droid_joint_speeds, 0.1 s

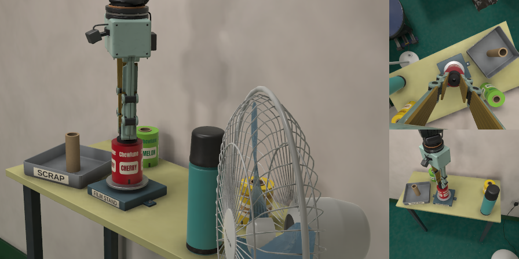R joints -33 61 84 0 36 65, 780 493 166, 0 0 -100, 53 85 0, 33. Torso joints 225. Camera -95 -478 590, 71 63 -31, 67 -74 3

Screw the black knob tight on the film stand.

[0.00, 0.00, 0.00, 0.00, 0.00, 0.92, 0.84, 0.000]
